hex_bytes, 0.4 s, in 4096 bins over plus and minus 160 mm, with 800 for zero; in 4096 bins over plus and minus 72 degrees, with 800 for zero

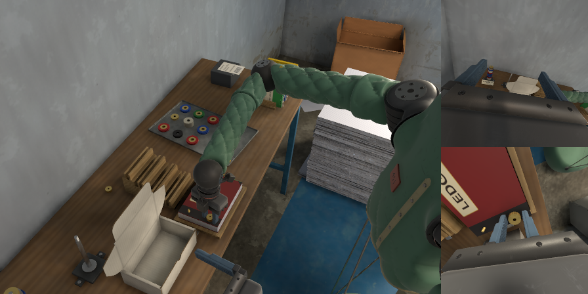R -43 1051 770, 0 100 1, 80 0 -60, 32. L -68 609 307, -85 7 53, 52 -12 85, 110. Base. Camera 1116, -1 69 72, 100 1 0

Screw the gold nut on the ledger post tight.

8057FD8027FF8038C1FFF800800800800800800000800800800
